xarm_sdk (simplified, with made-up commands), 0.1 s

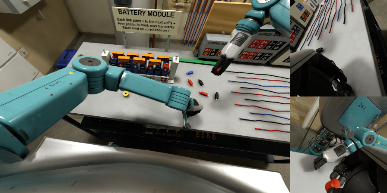R 482 -242 202, -1 0 -100, -78 62 1, 13, tips 15 32 124, 24 61 125, 5 60 125. L 349 -168 30, 0 0 -100, -50 87 0, 13, tips 16 -33 124, 24 -62 126, 6 -61 125. Base. Camera 118 9 538, 51 7 -86, 14 -99 0
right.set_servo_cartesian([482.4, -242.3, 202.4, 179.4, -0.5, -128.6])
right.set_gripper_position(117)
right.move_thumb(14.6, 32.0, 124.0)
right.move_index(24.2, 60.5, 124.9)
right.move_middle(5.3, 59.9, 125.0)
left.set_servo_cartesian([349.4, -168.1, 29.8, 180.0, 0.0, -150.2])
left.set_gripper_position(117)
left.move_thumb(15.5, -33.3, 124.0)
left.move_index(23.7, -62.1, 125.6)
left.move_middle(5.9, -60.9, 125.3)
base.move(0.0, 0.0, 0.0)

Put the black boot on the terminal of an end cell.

right.set_gripper_position(0)
right.move_thumb(14.8, 46.0, 119.9)
right.move_index(23.1, 56.0, 123.7)
right.move_middle(5.2, 51.6, 120.7)
left.set_servo_cartesian([349.4, -168.1, 47.8, 179.9, 0.0, -150.2])
left.set_gripper_position(0)
left.move_thumb(16.3, -48.0, 119.1)
left.move_index(22.8, -53.0, 122.6)
left.move_middle(5.7, -53.3, 122.4)
base.move(0.0, 0.2, 0.0)
